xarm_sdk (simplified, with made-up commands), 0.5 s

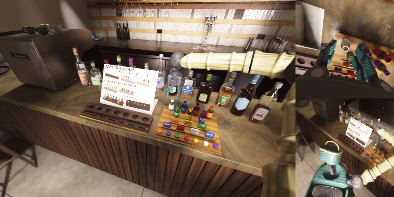R 757 -370 140, 0 0 -100, -57 -82 0, 56. Base. Head -16 36. Camera 134 -24 616, 78 -22 -59, -27 -96 0
arm.set_servo_cartesian([756.9, -369.7, 140.4, 179.9, 0.1, -34.8])
arm.set_gripper_position(427)
base.move(0.0, 0.0, 0.0)
head.move(-15.7, 36.1)

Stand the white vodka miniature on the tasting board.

arm.set_servo_cartesian([755.0, -370.9, 132.5, 179.5, 0.5, -34.4])
base.move(0.2, 0.0, 0.0)
